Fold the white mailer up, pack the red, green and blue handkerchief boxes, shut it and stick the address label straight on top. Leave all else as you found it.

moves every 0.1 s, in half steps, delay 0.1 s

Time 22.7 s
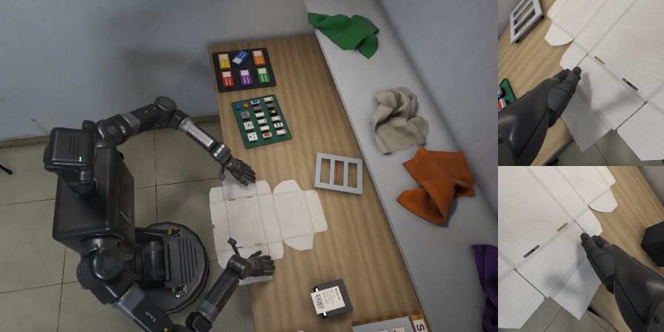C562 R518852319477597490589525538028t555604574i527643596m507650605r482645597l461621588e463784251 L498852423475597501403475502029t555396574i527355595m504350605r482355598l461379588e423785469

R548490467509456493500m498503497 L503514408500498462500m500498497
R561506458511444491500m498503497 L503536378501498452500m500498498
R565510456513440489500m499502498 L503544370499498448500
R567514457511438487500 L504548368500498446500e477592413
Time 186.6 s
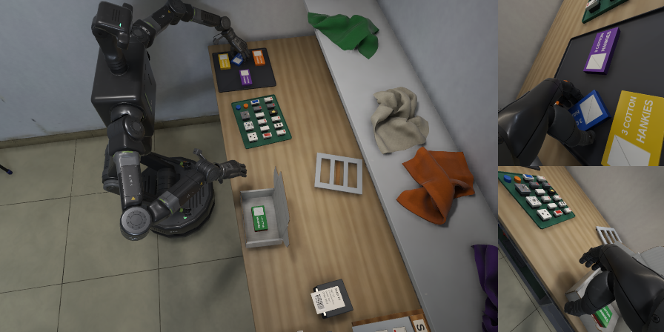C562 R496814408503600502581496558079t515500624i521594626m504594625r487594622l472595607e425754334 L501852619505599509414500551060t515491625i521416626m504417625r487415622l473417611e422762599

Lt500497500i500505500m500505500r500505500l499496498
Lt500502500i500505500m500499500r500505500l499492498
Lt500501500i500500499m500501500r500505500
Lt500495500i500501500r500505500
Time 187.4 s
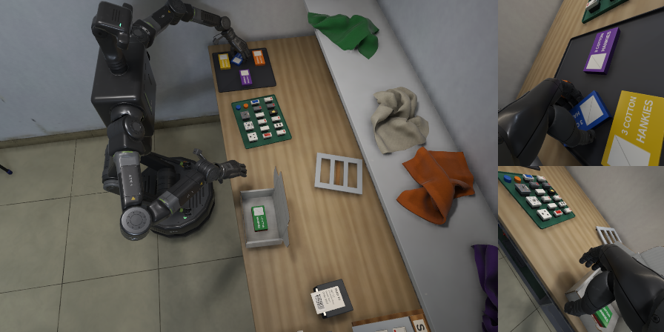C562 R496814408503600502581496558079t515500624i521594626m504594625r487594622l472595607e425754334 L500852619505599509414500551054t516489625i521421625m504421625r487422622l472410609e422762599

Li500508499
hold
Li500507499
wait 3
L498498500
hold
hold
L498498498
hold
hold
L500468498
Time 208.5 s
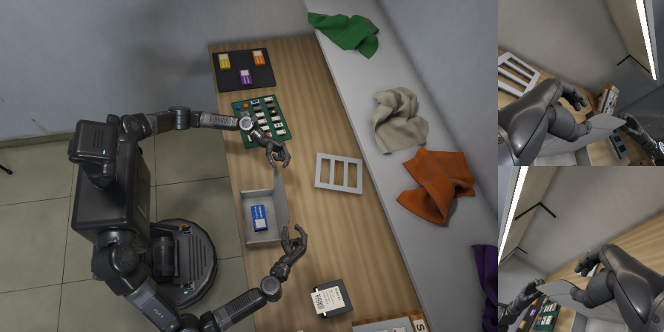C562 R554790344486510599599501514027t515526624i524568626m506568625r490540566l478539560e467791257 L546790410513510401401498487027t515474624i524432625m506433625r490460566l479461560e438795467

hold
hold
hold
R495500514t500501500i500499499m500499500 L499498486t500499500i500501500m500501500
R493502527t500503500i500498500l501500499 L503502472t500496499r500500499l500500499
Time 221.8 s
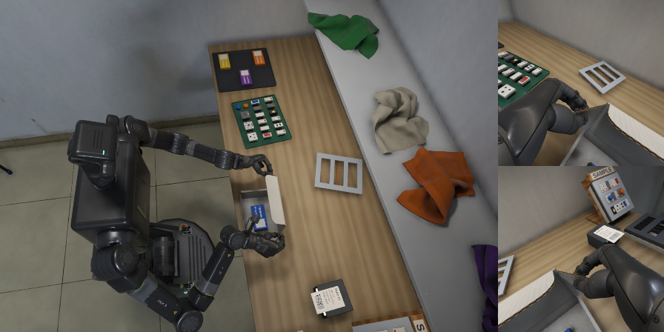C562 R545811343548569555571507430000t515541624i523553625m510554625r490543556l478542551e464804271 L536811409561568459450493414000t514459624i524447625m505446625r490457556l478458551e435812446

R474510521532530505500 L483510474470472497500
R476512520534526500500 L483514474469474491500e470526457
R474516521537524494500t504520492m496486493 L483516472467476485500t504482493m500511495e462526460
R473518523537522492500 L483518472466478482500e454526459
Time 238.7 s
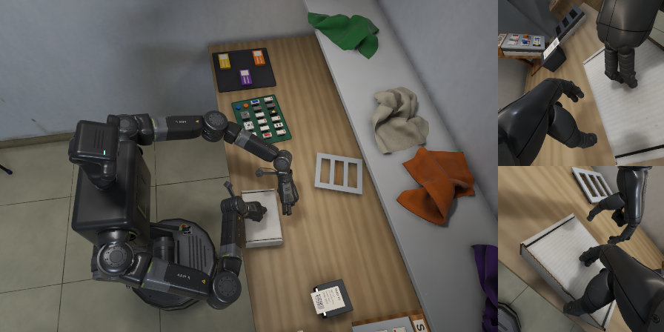C562 R518834372488599495592513536084t515498625i524599625m506594625r490541564l478540558e495769287 L554831387506600502476500597069t515494625i524411625m507411625r490459566l478461559e479765440

R498504500 L433470602501456508500t500494500i500504500m500504500r500501500e436454630
Ri500499500l501499501 L426474609503454508500t500499500i500502500m500502500
L426472611503452508500t500495500i500505500m500505500
Rm502506500 L426474609503452510500i500505500m500505500
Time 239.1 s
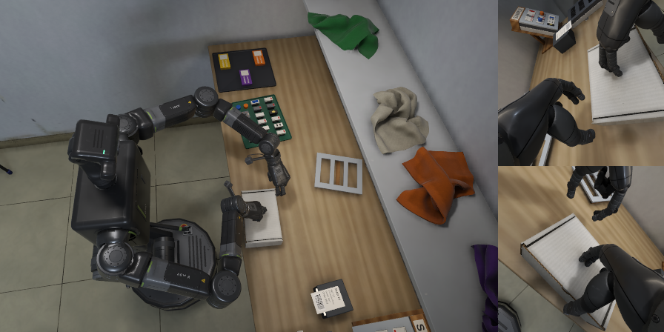C562 R518834372488599495592513536083t515497625i524596626m506595625r490540566l478540559e495768287 L543825406501600504451497587057t515488625i524416625m507416625r490460566l479461559e468757463

Rm502507500 L441478584501462508500i500505500m500505500
L467488543500480504500t500496500i500505500m500505500r500500501
Rm502507500 L491496509500494502500t500496500i500504500
Lt500499500i500501500m500501500
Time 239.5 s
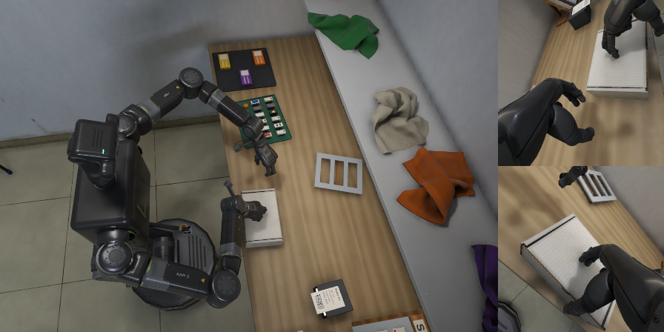C562 R517834372488599494592513536084t515497625i524596626m506596625r490540566l479539560e495768288 L531821423496600504430494572046t515484625i524423625m507423625r490460566l479461559e454751478

Lt500491498i499505499m500504499r500499498l500499499
Lt500499500i500501500m500501500r500499500l500499500
Lt500495500i500503500m500503500r500500499
Lt500503501i500499501m500499501r500500501l500500501
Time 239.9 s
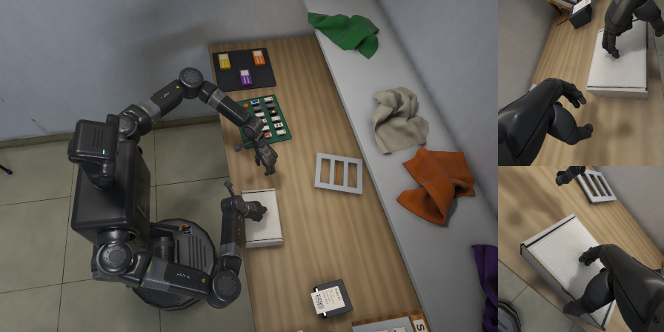C562 R518834372488599495592513536084t515497625i524596626m507596625r490540566l479539560e495768288 L531821422495600505430493571038t515479624i524426625m506427625r490460566l479460559e455751478

L500498498t500502500i500499500
hold
Rm501506501 Lm500499500
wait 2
R498478496
R503454490t500501500i500498500m501502501
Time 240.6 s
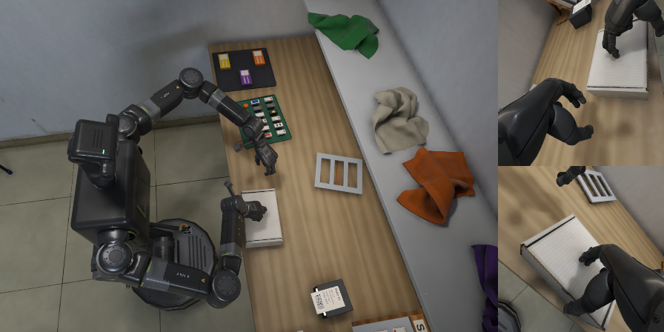C562 R518834372488599495592513536084t515497625i524596626m506596625r490540566l479539560e495768288 L532821422495600505430493571042t515482624i524425625m507425625r490460566l479461560e455751477

R515440475502502496500t500503500i500499500m500496499 L498498496500502500500
R523450454503502492500t500511501i500495501m499490499r500500498l500500498 L497498492500504500500t500499500m500501500
R538466425503506486500t500500499i500499500m499501500r499500500l500501500e489474434 L497498488500508498500
R550478405504506484500t500502499i500497499m499498500l500500501 L498498484498512498500e507502495
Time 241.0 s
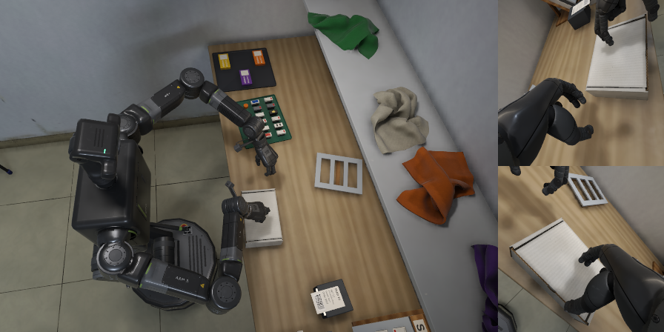C562 R521825367491599496593510535075t515504625i523593626m507593625r490540565l479539559e495764282 L532822422495600505432493573041t515481624i524425625m507425625r490460566l479461560e455751477

R562488390506508483500t500501499m500495500r500500501l500500501 L498500484498514498500i500501500e509502493
R564492386506508481500t500505500i500495500 L500500482498514498500i500499500
R564494384506510479500t500506500i500494500m500490500 L500500484498512498500i500501500
R564494382504508478500t500506500i500494500 L500498484498512500500i500499500
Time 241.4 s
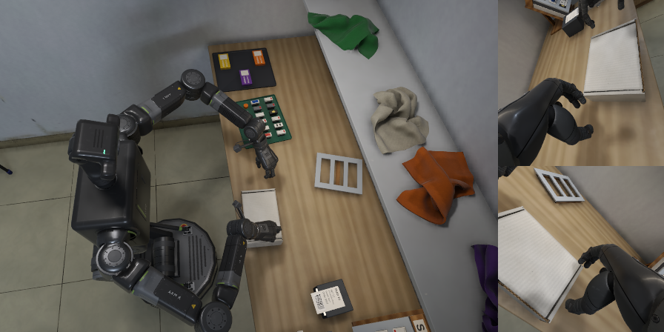C562 R533823346503600499595497530069t515505624i523589625m506589625r490540566l479539560e489760265 L532822419497600504439495579041t515481624i524425625m507426625r490460566l479461560e456752476

R564494384504508478500t500505500i500495500 L497498486498512500500t500495499i500502500m500503499r500500499l500500499
R566494382506510479500t500507500i500494500m500495500e449490432 L498498484498514498500t500499500m500501500r499500500l500501500
R564496384506510479500t500504500i500495500m500495500e452492443 L497500486498514498500t500497500m500502500l500500499
R566494384506508479500t500506500i500493500m500493500e453492449 L499500486496514498500t500502500i500499500m500499500l501500500
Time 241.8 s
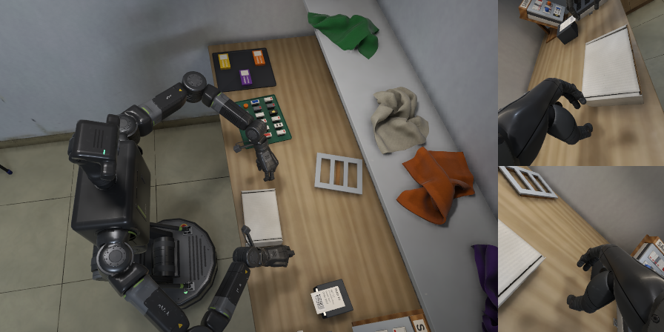C562 R547822323517598502596482524054t515513624i523581625m506582625r490540566l479539560e479760250 L532822416498600503446497584037t515479624i524427625m507427625r490460566l479461560e457753475

R564494384504508478500t500509500e456498457 L499500486496514500500t500501500i500501500
R564494386504508478500t500506500i500493500m500493500e461502466 L499500486498512498500i500499500m499500500r501500500
R557500393506508477500t500509500e465508472 L497500486498512498500i500501500m500500501
R550502409507506475500t500503500i500495500m500495500e470520481 L497500486498512498500
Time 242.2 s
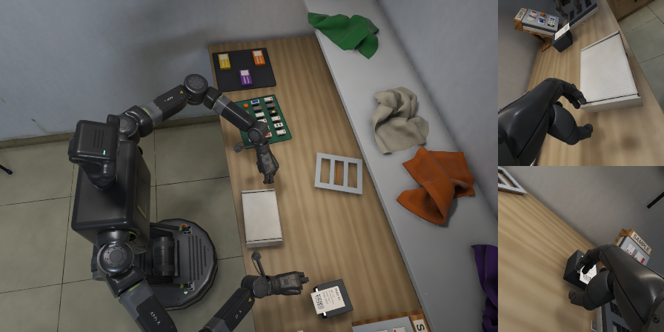C562 R562821298534594505592466517037t515521624i523573625m506573625r490540566l479539560e468759240 L532823412500600501454499589038t515479624i524426625m506427625r490460566l479461559e459756473

R530504443504504482500t500503500i500496500m500495500e475530489
R512500477i500498500m500499500e480536496 L498498498500504500500m500500499
R500498498500500498500t500508498i500497499m500496498r500500499l500500499e486536501
Rt500501500i500498500m500499500r500501500l501500500e486536503
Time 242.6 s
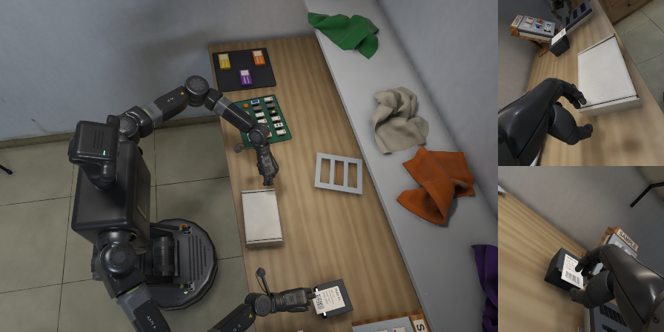C562 R566822290541591506590459515030t515524624i523570625m506569625r490540566l479539560e465763238 L532823411500600501458499591037t515479624i524427625m506427625r491460566l479461559e460756472

Rt500504499i500498500m500497499e485538505
Rt501511497i499494499m500493498r500500498l500500498e487538507
R498498502t500500501i501500500m500499500r500499500l499500500e487542509
Rt500506499i500497499m500497499r500500498l500500499e487540509
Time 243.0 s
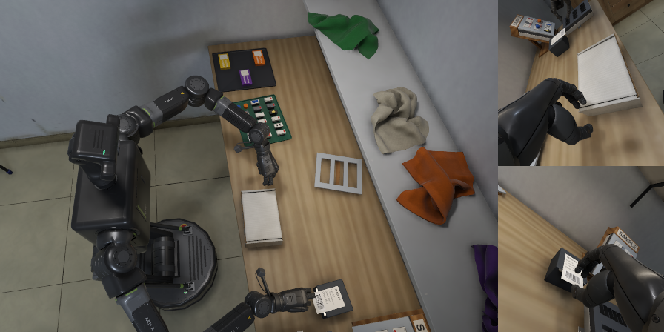C562 R566822290541591506590459515015t516534622i523565624m506563623r490540565l479539558e461772239 L532823411500600501458499591037t515479624i524427625m506427625r491460566l479461559e460756472

Rt499492502i501503501m500504502r500500501l500500501e485540510
Ri500502501e487542513
R505504490503500490500t500497501m500502501e479544512 L498498500
R515516467506498477500t500499500i500499500e469550511 L498500496498504500500
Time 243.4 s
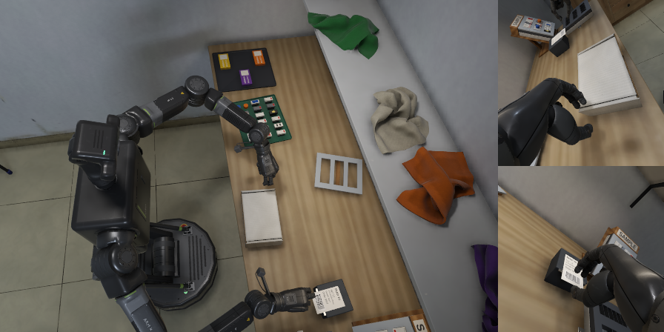C562 R567822290542590507589457515025t515527624i524568625m506567625r490540566l478539559e458781241 L532823411500600501458499591037t515479624i524427625m506427625r491460566l479461559e460756472

R521528456510496463500m500499500e456568520
R516542463511492453500
R506552479512488447500
R497562488512488445500
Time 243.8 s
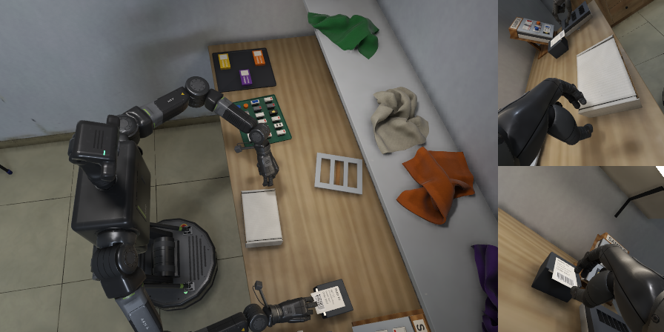C562 R571827283562577514576436515023t515528624i524566625m506566625r490540566l478539559e452791245 L532823410500600500459500591037t515479624i524427625m506427625r491460566l479461559e460757472

R498562496509490453500
R509550507505494466500
R519526510504496480500
hold
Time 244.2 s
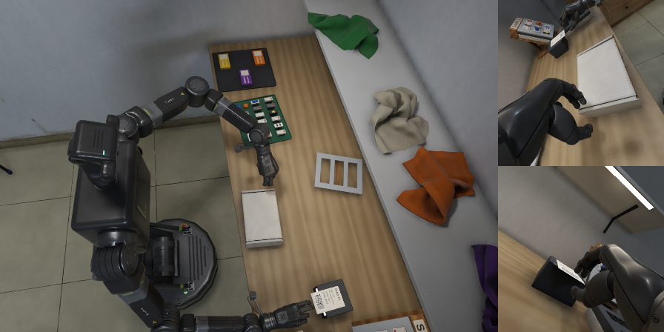C562 R573838283580555522553417515023t515527624i524566625m506566625r490540566l478539559e449811268 L532823411500600500459500591037t515479624i524427625m506427625r491460566l479461559e460757472

R504498502500500498500
hold
hold
hold
